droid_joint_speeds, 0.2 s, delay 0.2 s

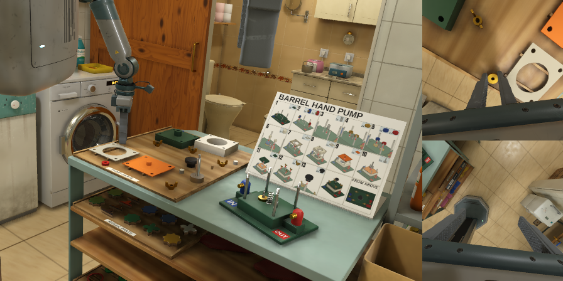R joints 124 58 -98 126 -63 97 -112, 435 -288 497, 0 0 -100, 0 -100 0, 128. L joints 64 111 -131 107 -106 25 12, 84 677 30, 0 0 -100, 17 -99 0, 23. Torso joints 906. Camera 411 -687 530, -1 95 -32, 99 5 11

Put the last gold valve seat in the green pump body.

[0.00, -0.02, 0.00, -0.01, 0.00, 0.00, 0.00, 0.00, 0.02, -0.17, 0.38, 0.46, -0.41, 0.52, 0.43, 0.85, 0.000]
